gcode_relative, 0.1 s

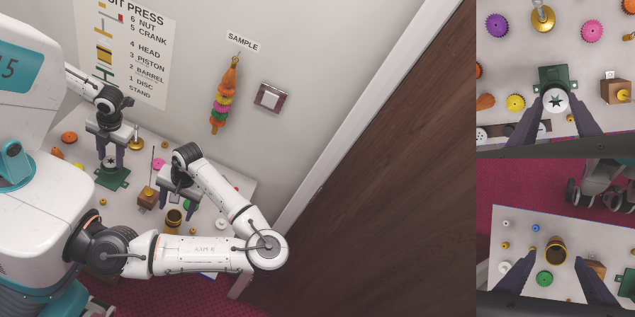R 314 -278 134, 0 0 -100, 0 100 0, 74. L 397 -14 111, -1 0 -100, 1 -100 0, 48. Base. Camera -226 -420 1091, 65 3 -76, 33 -91 24

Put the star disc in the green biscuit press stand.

T2 G91 G1 X0.0 Y0.0 Z-6.5 A-0.1 B-0.5 C0.0 S39.4
